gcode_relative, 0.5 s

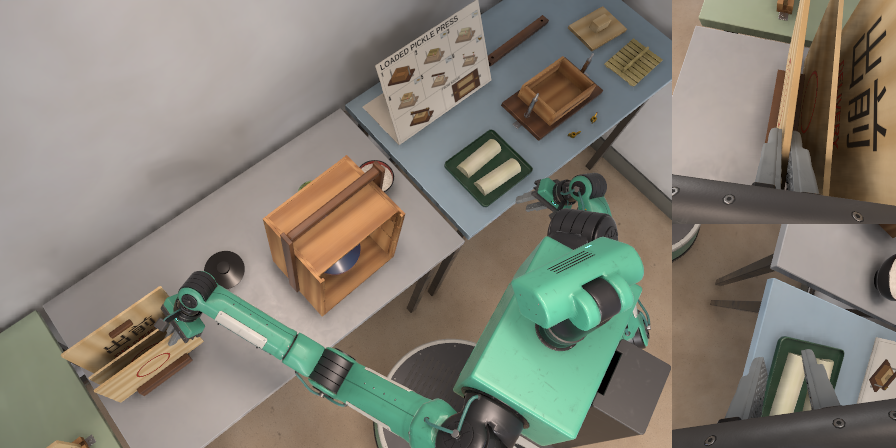R 191 -491 171, 53 13 -84, 83 15 54, 34. L 787 362 212, 19 54 -82, 94 -33 0, 6. Base. Camera 256 446 1765, 21 -34 -92, -85 -53 1

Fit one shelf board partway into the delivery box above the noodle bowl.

T1 G91 G1 X0.1 Y0.5 Z0.2
T2 G91 G1 X-38.5 Y-22.1 Z51.9 A6.0 B0.2 C-6.4 S0.0
